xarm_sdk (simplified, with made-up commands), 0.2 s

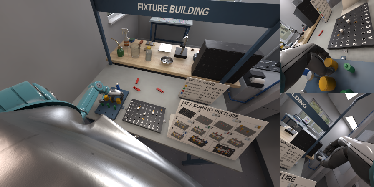R 500 -276 448, 56 0 -83, 83 0 56, 26, tips 15 26 125, 24 67 125, 6 67 126. L 344 443 70, 0 0 -100, -87 50 0, 32, tips 15 -24 124, 23 -70 125, 7 -70 125. Base. Head 34 52. Camera 80 42 723, 51 35 -79, 56 -83 0
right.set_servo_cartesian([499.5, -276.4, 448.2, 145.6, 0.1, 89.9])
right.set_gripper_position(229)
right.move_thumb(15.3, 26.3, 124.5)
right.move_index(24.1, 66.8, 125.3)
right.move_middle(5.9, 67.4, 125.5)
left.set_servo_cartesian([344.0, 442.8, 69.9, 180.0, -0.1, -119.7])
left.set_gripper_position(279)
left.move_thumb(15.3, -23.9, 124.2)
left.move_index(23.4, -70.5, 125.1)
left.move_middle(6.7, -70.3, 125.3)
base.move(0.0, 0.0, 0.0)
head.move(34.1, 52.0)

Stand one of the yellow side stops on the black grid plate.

right.set_servo_cartesian([499.3, -276.4, 448.4, 145.6, 0.3, 89.8])
right.move_thumb(15.5, 26.4, 124.5)
right.move_index(24.1, 66.9, 125.3)
right.move_middle(5.9, 67.5, 125.5)
left.set_servo_cartesian([344.6, 434.7, 98.9, 180.0, -0.1, -120.2])
left.set_gripper_position(147)
left.move_thumb(15.4, -31.9, 122.5)
left.move_index(22.8, -66.3, 124.3)
left.move_middle(6.6, -64.9, 123.7)
base.move(0.2, -0.2, 0.0)
